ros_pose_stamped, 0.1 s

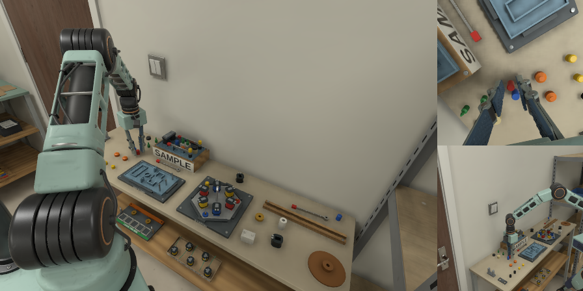R 312 542 870, 0 0 -100, -99 -11 0, 27. Base. Camera 58 -297 1467, 54 63 -56, 78 -62 6
pose: {position: {x: 0.3121, y: 0.5417, z: 0.8702}, orientation: {x: -0.746, y: 0.666, z: -0.003, w: 0.000}}
gripper: {position: 0.0269}
base: {forward: 0.0000, left: 0.0000, turn_left: 0.000}

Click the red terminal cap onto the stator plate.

pose: {position: {x: 0.3123, y: 0.5418, z: 0.8702}, orientation: {x: -0.749, y: 0.663, z: -0.003, w: 0.000}}
gripper: {position: 0.0000}
